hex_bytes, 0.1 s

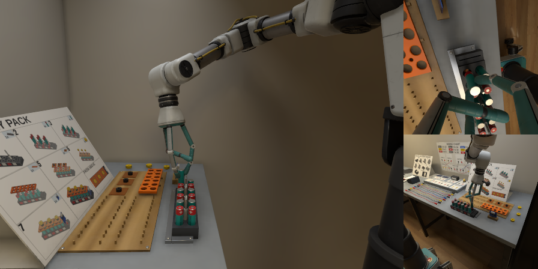R -56 257 640, 19 97 -15, 77 -25 -59, 42, tips 0 53 154, 14 6 202, -13 5 202. Base. Camera 351, 1 21 98, 100 -5 0

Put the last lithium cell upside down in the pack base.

7FD7F981B800800800D78800800800800800800800800800800800800
